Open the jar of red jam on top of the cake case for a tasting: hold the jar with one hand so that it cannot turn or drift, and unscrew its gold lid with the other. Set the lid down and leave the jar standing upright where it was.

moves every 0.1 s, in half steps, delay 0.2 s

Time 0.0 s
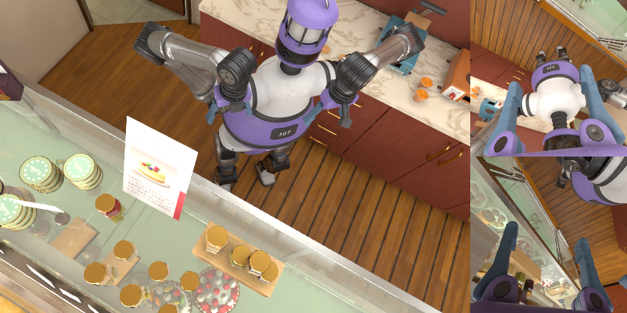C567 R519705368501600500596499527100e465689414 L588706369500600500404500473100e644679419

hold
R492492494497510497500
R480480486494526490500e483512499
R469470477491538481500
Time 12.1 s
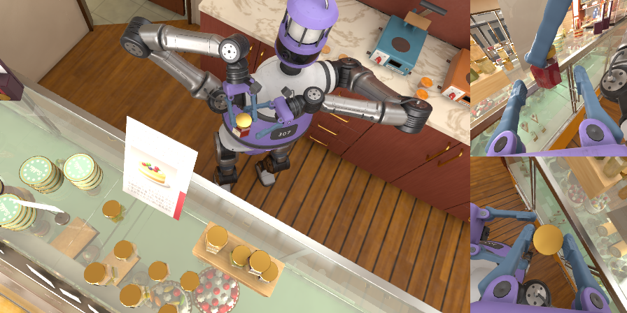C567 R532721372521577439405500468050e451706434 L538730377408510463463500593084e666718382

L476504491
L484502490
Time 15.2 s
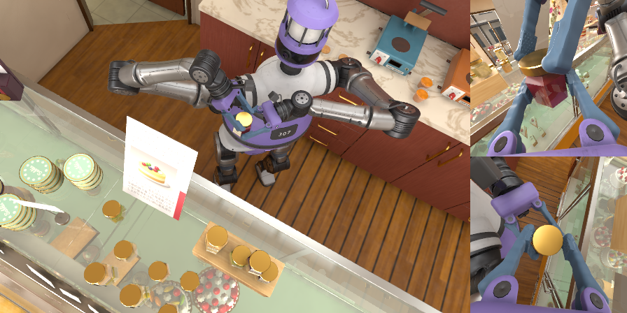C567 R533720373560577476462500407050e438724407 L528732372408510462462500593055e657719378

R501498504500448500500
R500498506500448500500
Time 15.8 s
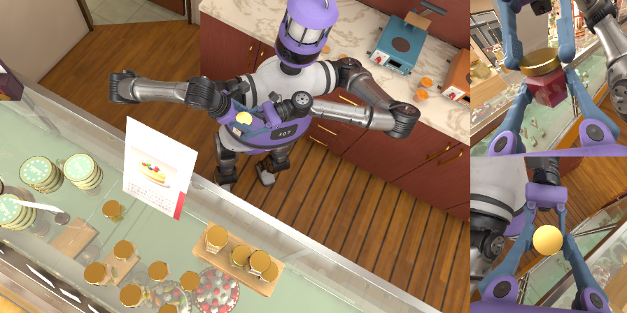C567 R533720374562577515523501403050e440722398 L528732373408510463463500593055e657719378

R498498504499448498500
R498498504499452498500
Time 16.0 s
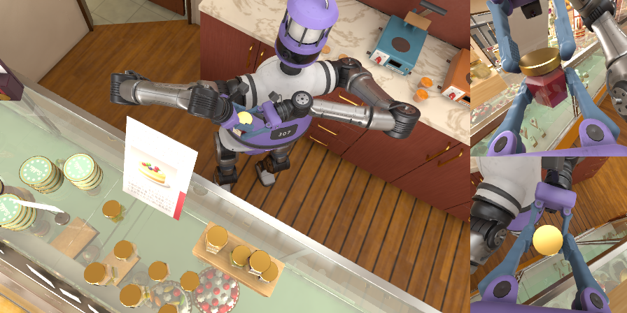C567 R533720374558577528542501409050e443719395 L528732373408510463463500593055e658719378

R498498504500458500500
R498496504500464500500
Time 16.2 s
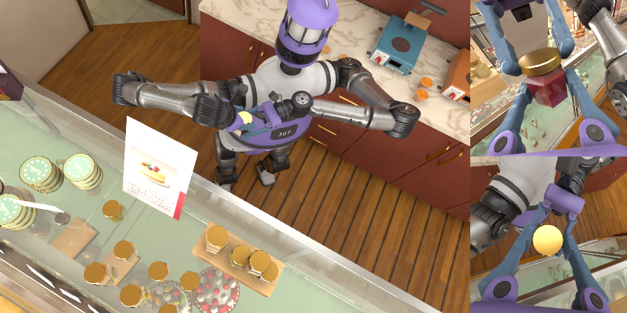C567 R533720375553577536555501417050e445715392 L528732373408510463463501593055e657719378

R498498501500470500500
R498496501500484500500
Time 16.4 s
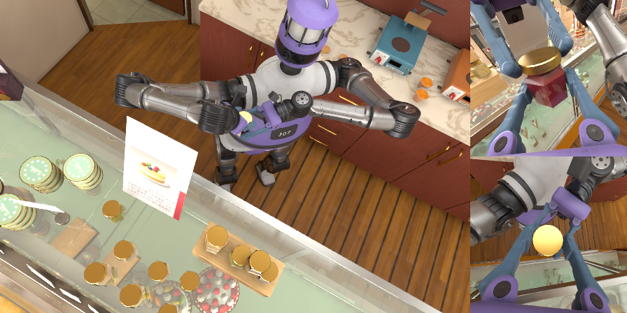C567 R533720375546576545569501428050e448712390 L528732373408510463463501593055e657719378

R500492503500496500500
R500488503
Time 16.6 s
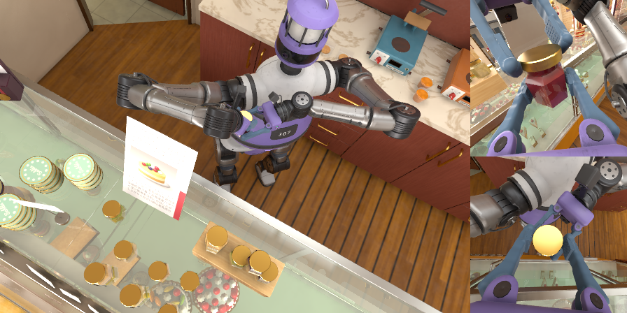C567 R533720375539576551580500440050e451710388 L528732372408510463463500593055e658720378

R500488500
R502490499
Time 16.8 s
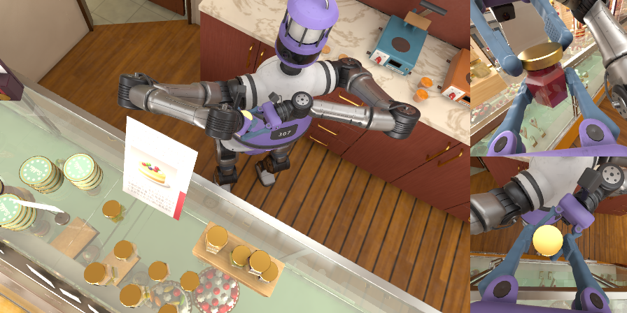C567 R532719375538576552581500441050e451710388 L528732372408510463463500593055e658720378

R500494500
R500496500
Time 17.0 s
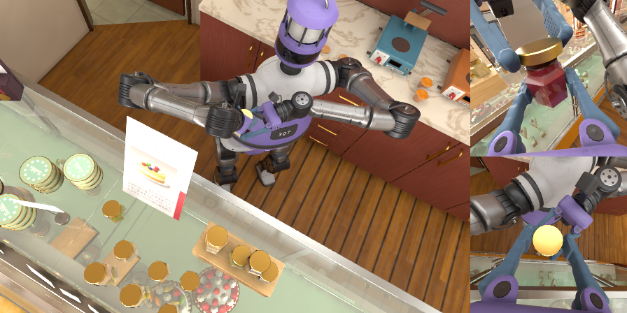C567 R532718376538576552581500441050e452709388 L528732372408510463463500593055e658719378

hold
R500500500
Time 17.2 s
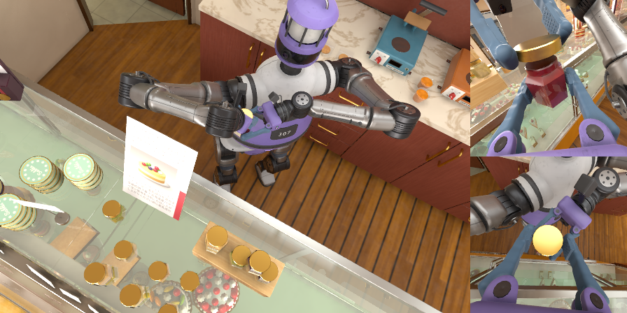C567 R533716375538576552581500441050e452708388 L528732372408510463463500593055e658719378

hold
R500498500
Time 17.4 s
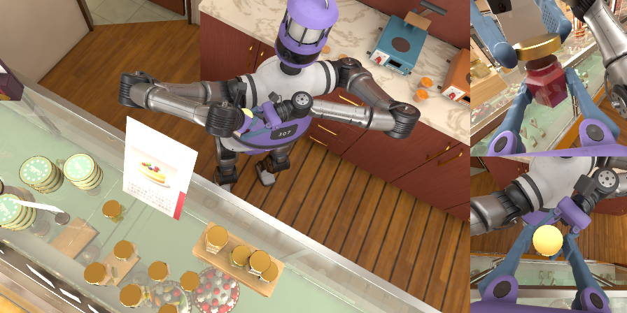C567 R532716375538576552581500441050e452708388 L528732372408510463463500593055e658719378

R502484496500508500500
R504470489500518500500
R505478482500532500500
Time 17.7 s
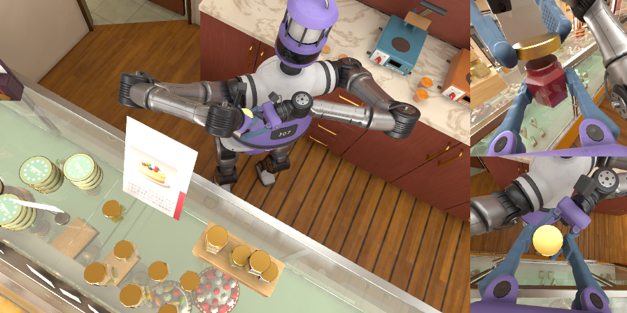C567 R532716375538576552581500441050e452708388 L528732372408510463463500593055e658719378

R507494475500544500500
R506504471500550500500
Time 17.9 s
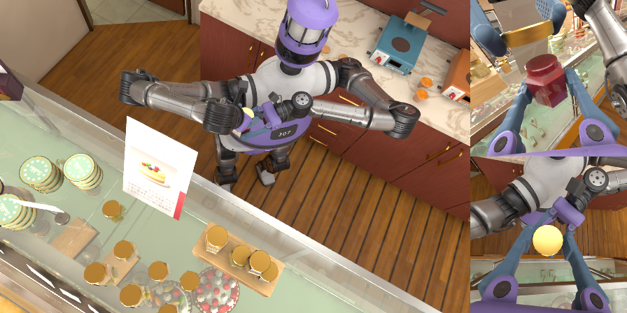C567 R533712374543576548575500433050e452707389 L528732372408510463463500593055e658719378

R506508471499552498500
R506508471497552500500
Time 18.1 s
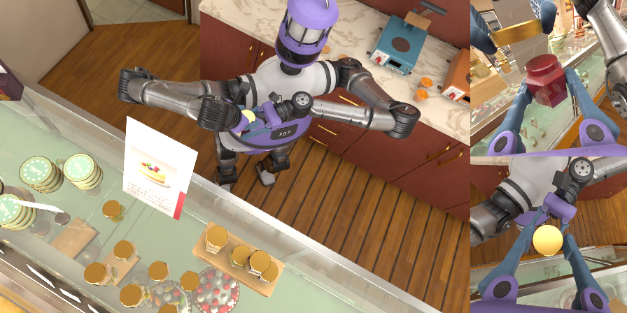C567 R534712371551576540561501421050e451708391 L528732372408510463463500593055e658719378

R508508469498552501500
R508510469500552500500e483518517
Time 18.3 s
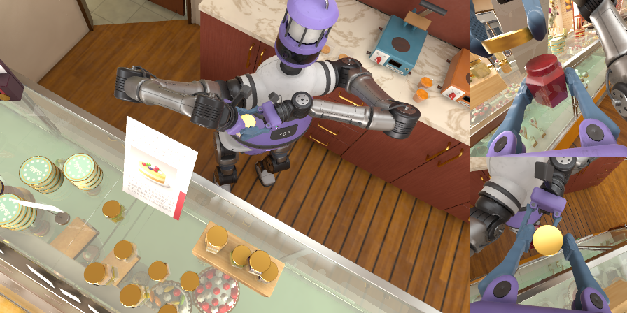C567 R534713367558576529544500410050e448710394 L528732372408510463463500593055e658719378

R505512469499552498500e485518519
R502514469499552498500
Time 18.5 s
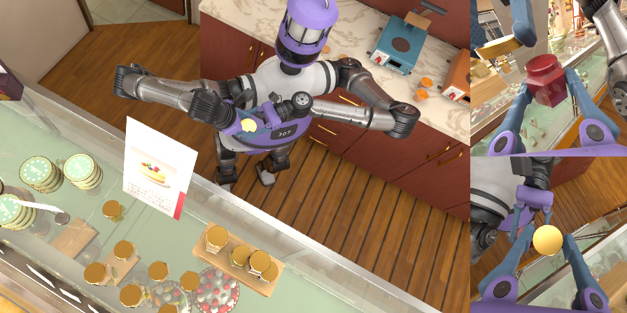C567 R535714364562577517525500403050e447711396 L528732372408510463463500593055e658719378

R501514470498552501500
R499516466498552501500
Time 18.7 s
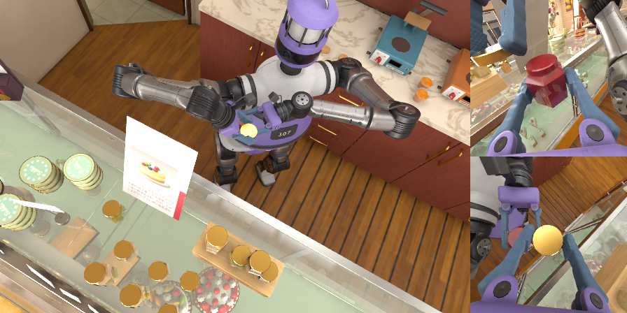C567 R536716360565576504505500400050e445714398 L528732372408510463463500593055e658719378

R497520466500550500500
R491526465500550500500
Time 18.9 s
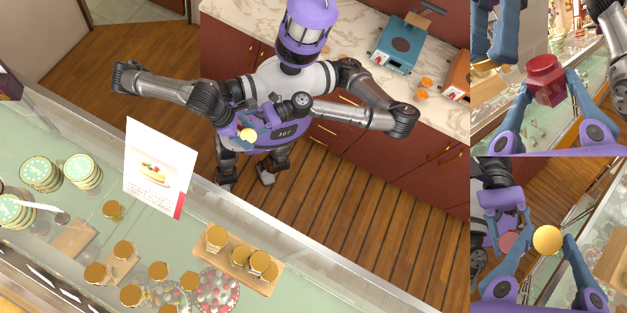C567 R536717357564577491485500401050e444714401 L528732372408510463463500593055e658719378

R484532461498552501500
R473542454498552501500
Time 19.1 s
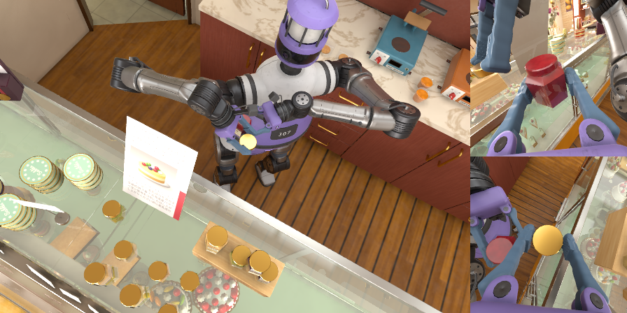C567 R535720353561577479467501406050e443714404 L528732372408510463463500593055e658719378

R464548449497552500500
R457546445499552498500
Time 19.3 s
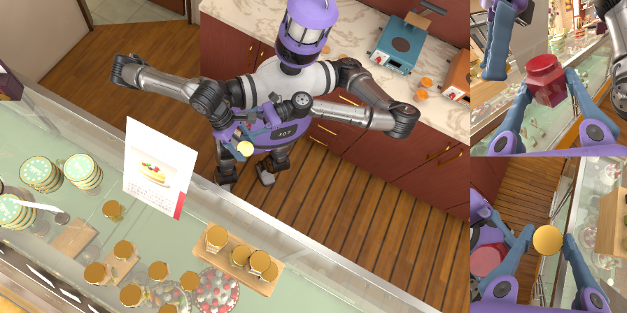C567 R533724348555577467448500414050e443714408 L528732372408510463463500593055e658719378

R456538443500552500500
R454532442500552503500
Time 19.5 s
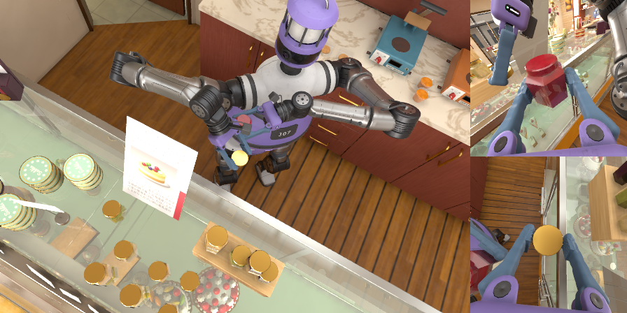C567 R529730342548576456433500426050e442715410 L528732372408510463463500593055e658719378

R454530442498552501500
R454530442498552501500
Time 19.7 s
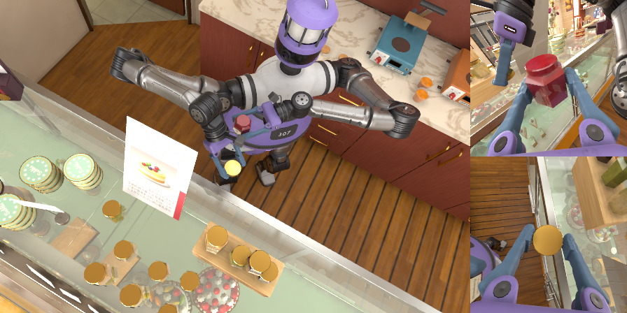C567 R525733337541576450422501437050e443714413 L528732372408510463463500593055e658719378

R456530443498550501500
R458534446500546500500e530462482
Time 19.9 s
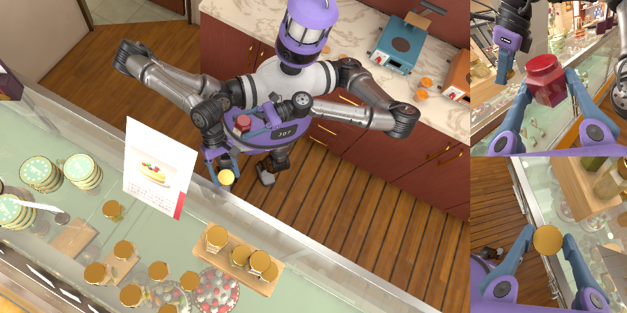C567 R520736331530576443411500454050e446709416 L528732372408510463463500593055e658719378

R464540452500540500500e511486461
R475550466500528500500e500502460
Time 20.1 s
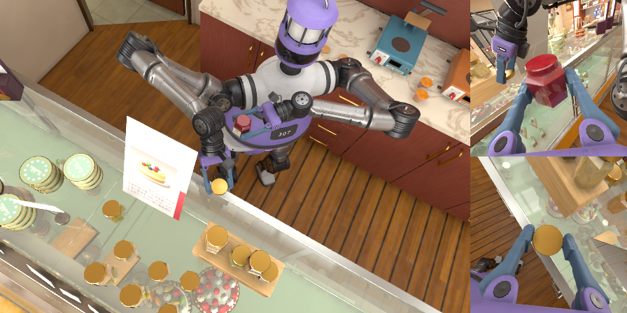C567 R514740323515576437403500476050e450703417 L528732372408510463463500593055e657719378

R486558481498516501500e500504473
R495556494498508501500
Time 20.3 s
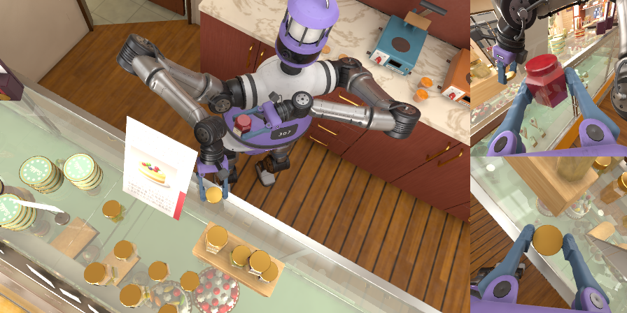C567 R511744319509577436401500487050e451701413 L528732372408510463463500593055e657719378

R498550501
R501542502
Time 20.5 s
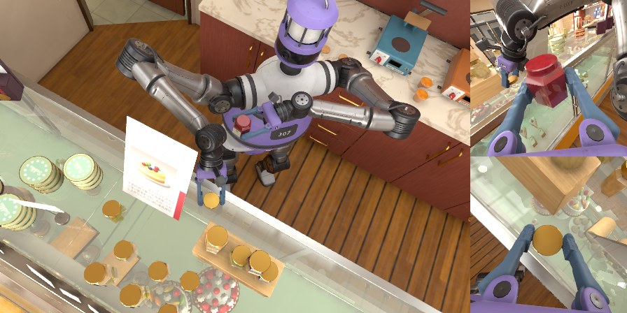C567 R509752316504576436400500494050e451702410 L528732372408510463463500593055e657719378

R500534500
R500524500
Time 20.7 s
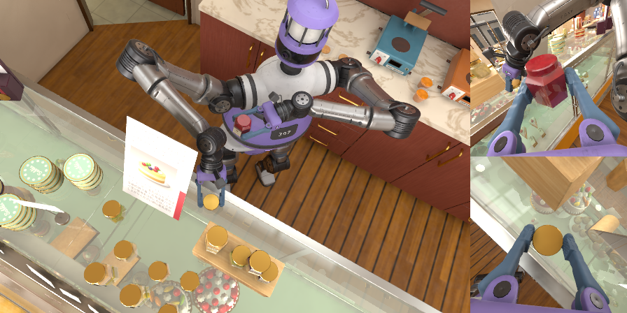C567 R509757316503576435400500495050e451702408 L528732372408510463463500593055e657719378

R500514500
R501508502
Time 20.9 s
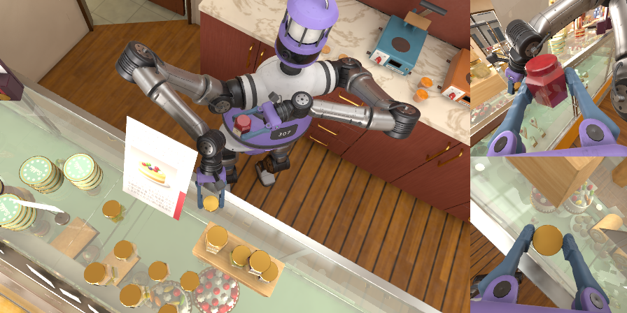C567 R509761316503576436400500495050e451702407 L528732372408510463463500593055e658719378

R500510500503500500520
hold
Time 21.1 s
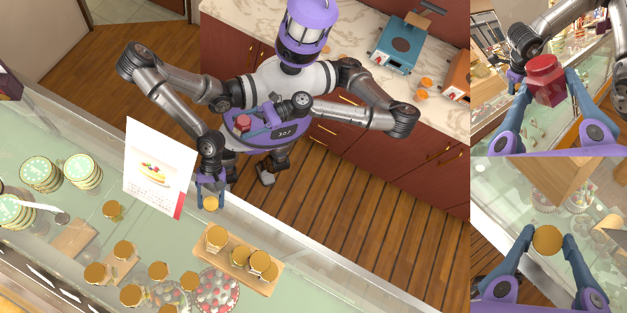C567 R509761316503576435400500495050e451702407 L528732373408510463463500593055e658719378

hold
hold
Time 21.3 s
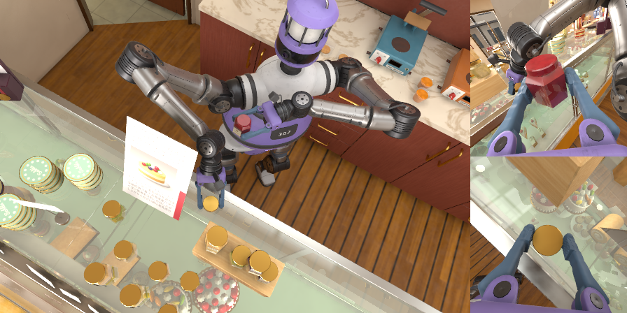C567 R509761316503576435400500495050e451703407 L528732373408510463463500593055e658719378

R506510500
hold
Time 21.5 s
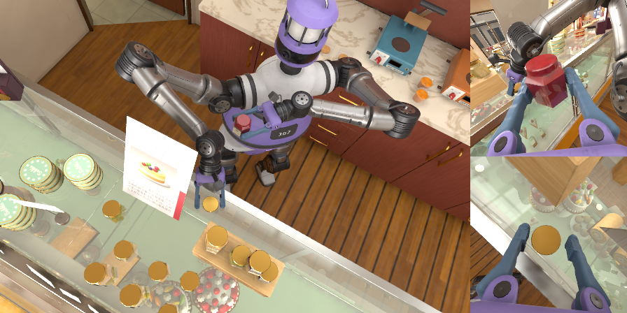C567 R508761316503576435400500496068e451703407 L527732373408510463463500593055e658719378

hold
hold
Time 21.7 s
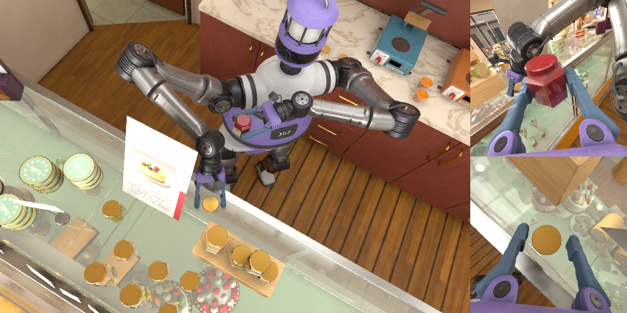C567 R508761316503576435400500495068e451703407 L528732373408510463463500593055e657720378

R503486500501500502503
R504460502
R502430506500498500500
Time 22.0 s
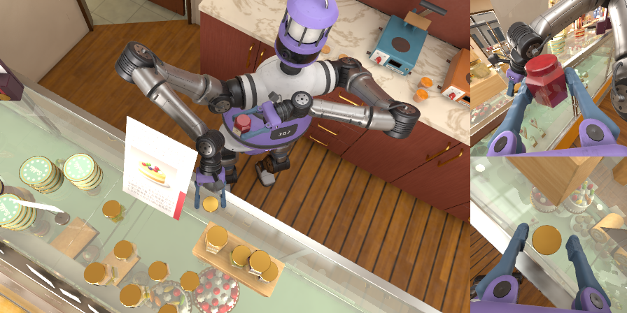C567 R508761316503576435400500495068e451703407 L528732373408510463463500593055e657719378

R505416517500494500500
R513418542498488501500
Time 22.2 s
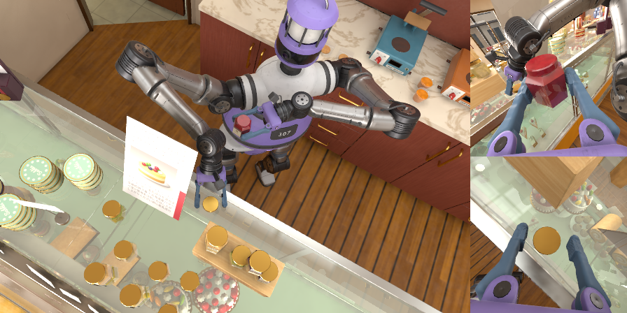C567 R509757316503576436400500495071e451702408 L528732372408510463463500593055e658720378

R521426564497482500500
R525434577497476500500
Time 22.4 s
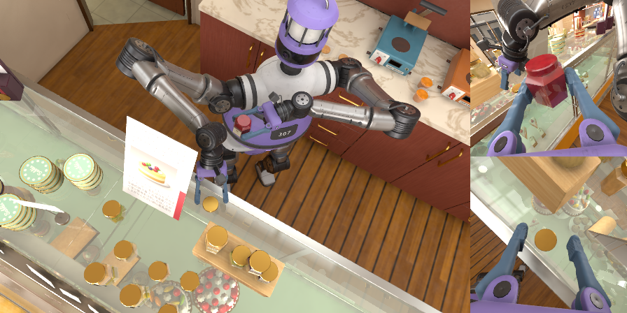C567 R509748318505576436400500493071e451702411 L528732372408510463463500593055e658719378

R526440581497476500503
R528444584499478498500
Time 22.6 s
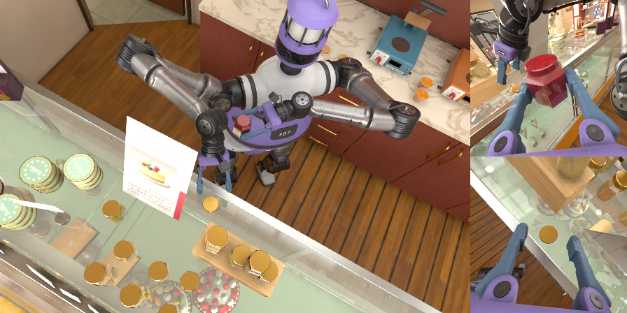C567 R511741323507576435401500489071e449704416 L528732372408510463463500593055e658719378

R528446584500478500503
R531448584500482500500
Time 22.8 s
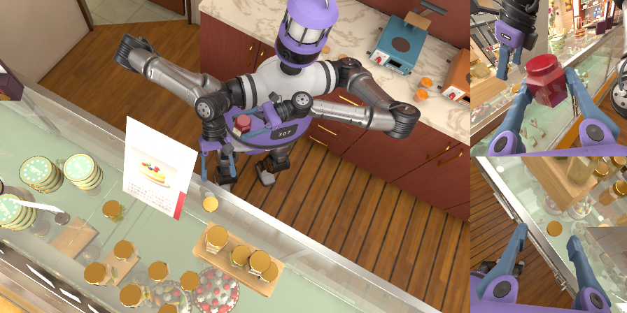C567 R514732334515574435403500477072e446708421 L528732372408510463463500593055e658719378

R532450586502488499500
R534456584503494500500
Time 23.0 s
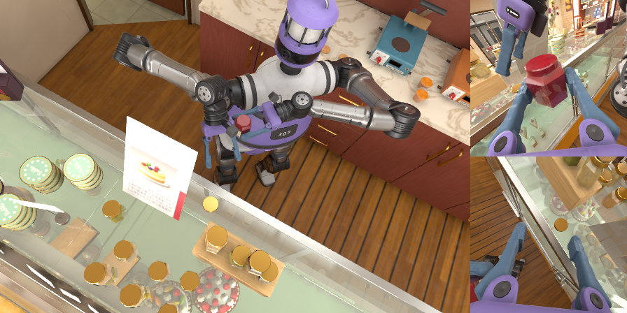C567 R517726344520574436405500469075e445711424 L528732372408510463463500593055e658719378

R533464580504498502500
R535472573504502502500e525476531
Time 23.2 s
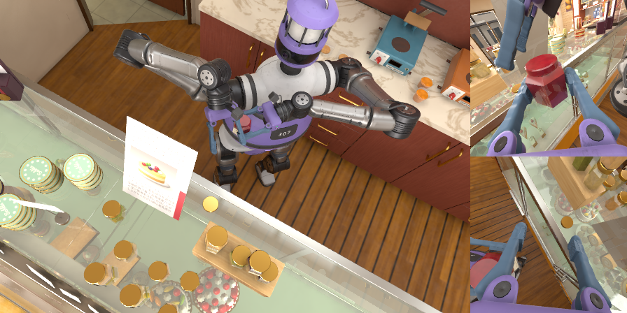C567 R521721353524574437406500465075e445711427 L528732372408510463463500593055e658719378

R534480563504506502500e518478511
R528498542504506499500e511484491
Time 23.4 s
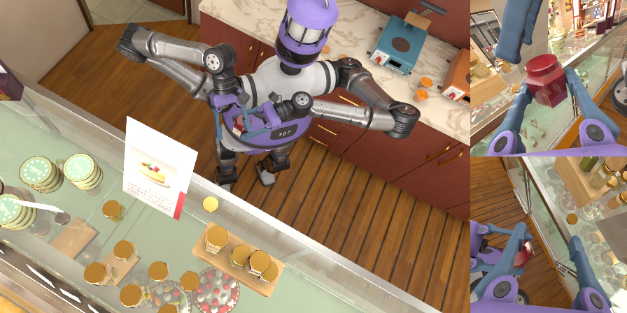C567 R525716362524575438407500464075e448709432 L528732372408510463463500593055e657719378

R524514519504504499500e504488483
R515526502e501494483
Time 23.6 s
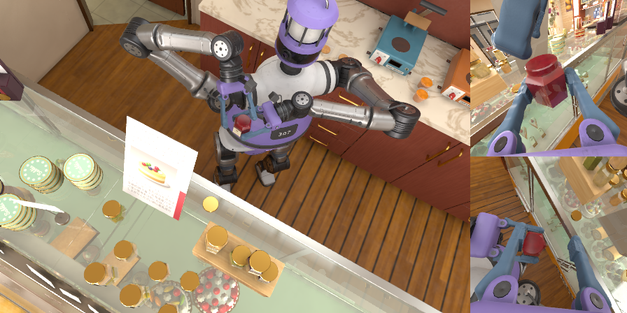C567 R528714370522576438406499466075e450706434 L528732372408510463463500593055e657719378

R508530493e495502488
R503524495e495506494
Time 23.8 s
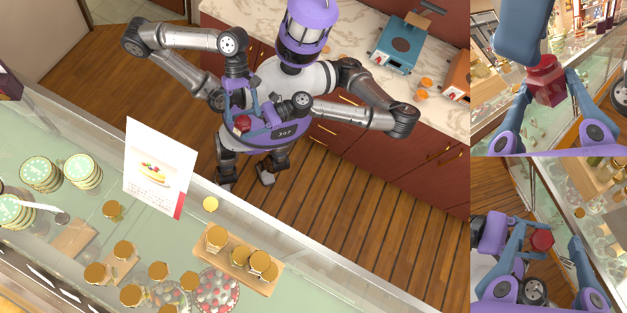C567 R531715372521576439405500467075e451705432 L528732372408510463463500593055e657719378

R500516497e496506495
R500508500
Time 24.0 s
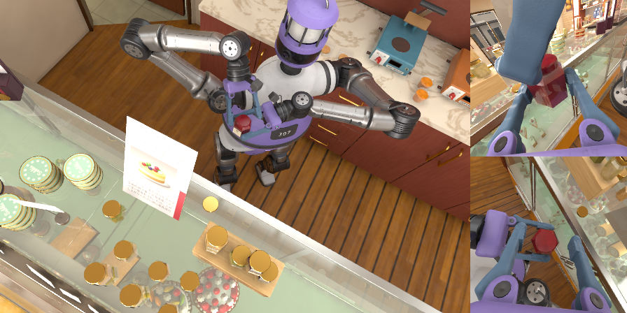C567 R532718372521577439405500468075e450705431 L528732372408510463463500593055e657719378

hold
hold
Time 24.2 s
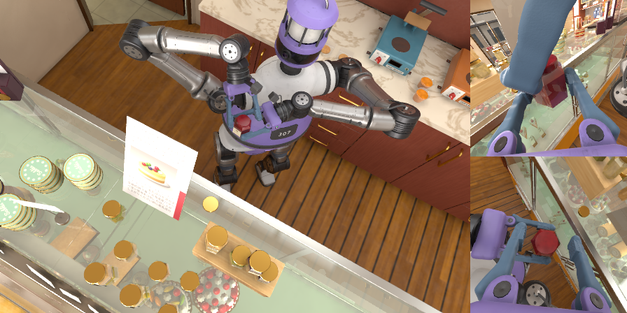C567 R532721371521577439405500467075e450705431 L528732372408510463463500593055e658720378

R500500500500500500460
R500500500500500500460
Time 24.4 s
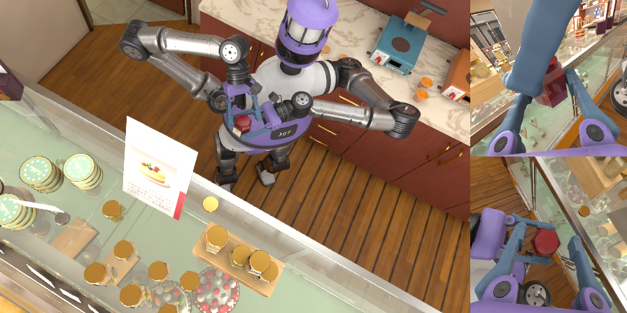C567 R532721371521577439405500467075e450706431 L528732372408510463463500593055e657719378

R500500500500500500460
R500500500500500500460
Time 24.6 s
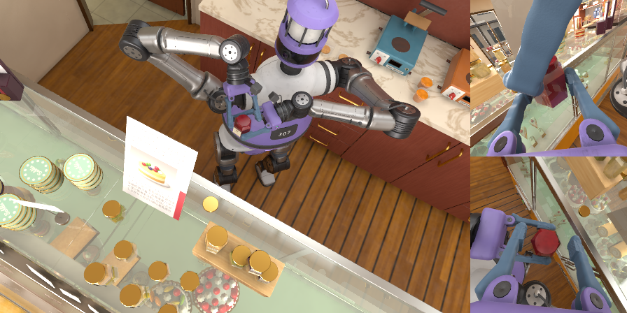C567 R532721371521577439405500467067e450706430 L528732372408510463463500593055e657719378

R499502498500500500490
R500502500500500500490
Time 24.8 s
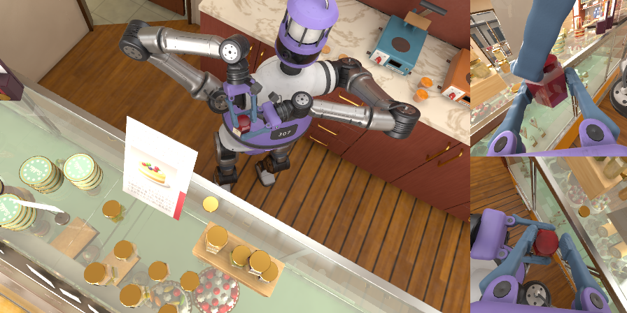C567 R532721371521576439405500467041e450706431 L528732372408510463463500593055e657719378

R500502500500500500490
hold
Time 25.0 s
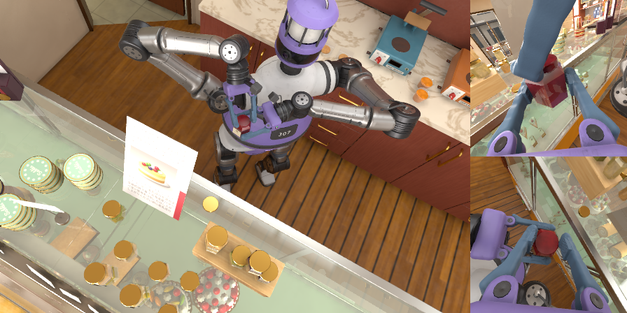C567 R532721371521576439405500467040e450706430 L528732372408510463463500593055e657719378

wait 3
L500498500500500500537
hold
hold
